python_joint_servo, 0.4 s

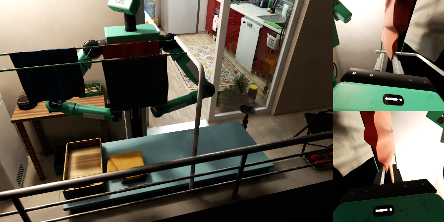R joints 30 44 -82 118 -132 -97 16, 372 -165 1277, 22 -1 98, -98 0 22, 25. L joints 36 34 -88 113 -131 -96 9, 378 95 1274, 21 -1 98, 98 -1 -21, 25. Torso joints 856. Base. Camera 1640 -189 2013, -79 21 -58, 25 97 1
right.servo_j([0.524, 0.760, -1.433, 2.053, -2.300, -1.692, 0.281])
right.gripper.move(0.025)
left.servo_j([0.622, 0.590, -1.537, 1.974, -2.288, -1.667, 0.166])
left.gripper.move(0.025)
torso.move(0.856)
base.move(0.000, 0.000, 0.000)

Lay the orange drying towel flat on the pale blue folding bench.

right.servo_j([0.535, 0.767, -1.422, 2.080, -2.285, -1.669, 0.273])
left.servo_j([0.635, 0.596, -1.527, 2.002, -2.272, -1.643, 0.156])
